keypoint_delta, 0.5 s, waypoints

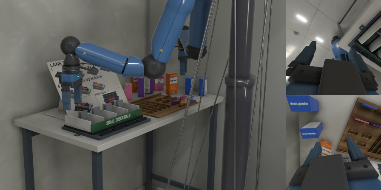R 231 501 2470, 1 100 -1, -21 -1 -98, 72. L -270 465 1663, 0 100 0, 26 0 97, 94. Base. Camera 640, 0 25 97, 100 0 0

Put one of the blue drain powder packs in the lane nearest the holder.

R544519563509498501486501508 B500500500
